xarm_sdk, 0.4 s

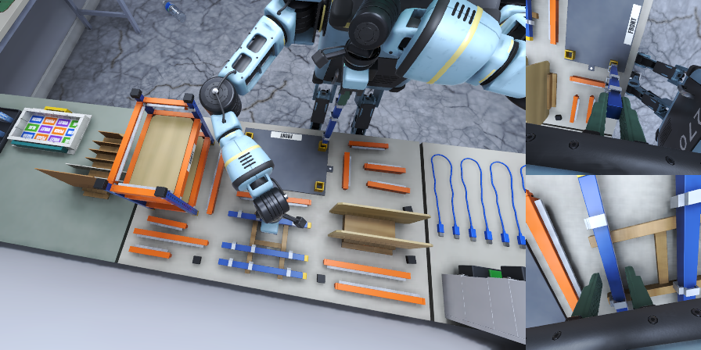R 586 -241 43, 0 0 -100, 100 2 0, 34. L 284 -101 310, 0 0 -100, -100 -1 0, 18. Base. Camera 714 -211 834, -33 -10 -94, -18 98 -5
right.set_servo_cartesian([586.2, -240.5, 43.2, 180.0, -0.1, 91.2])
right.set_gripper_position(265)
left.set_servo_cartesian([283.6, -100.8, 309.7, 179.8, 0.2, -89.2])
left.set_gripper_position(136)
base.move(0.0, 0.0, 0.0)

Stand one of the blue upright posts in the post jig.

right.set_servo_cartesian([586.2, -240.5, 30.1, 179.9, 0.1, 91.4])
left.set_servo_cartesian([282.5, -100.8, 291.0, 179.8, 0.2, -89.2])
left.set_gripper_position(0)
